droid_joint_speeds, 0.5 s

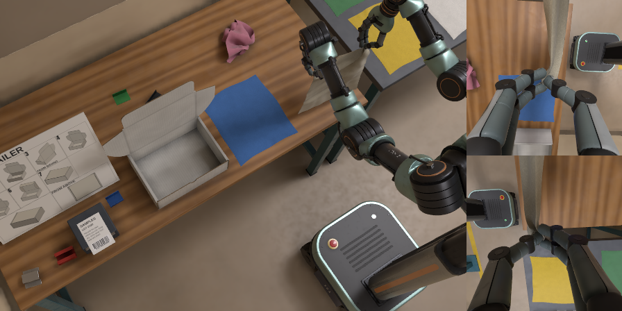R joints 39 -11 75 6 -113 9, 594 -102 1075, 0 24 -97, 100 0 0, 0, tips 0 -11 144, 12 -1 146, -12 -1 145. L joints 39 -10 76 7 -114 9, 594 108 1075, 0 -24 -97, -100 0 0, 0, tips 0 7 145, 12 -5 146, -12 -3 146. Torso joints 875. Base. Camera 56 866 2476, 28 -25 -93, -54 -84 6

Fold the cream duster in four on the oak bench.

[-0.01, 0.00, -0.01, 0.00, 0.02, 0.00, 1.00, 0.000, 0.000, 0.000, 0.000, 0.000, 0.000, 0.000, 0.000, 0.000, 0.00, 0.00, -0.01, 0.00, 0.02, 0.00, 1.00, 0.000, 0.000, 0.000, 0.000, 0.000, 0.000, 0.000, 0.000, 0.000, 0.035, 0.000, 0.000, 0.000]
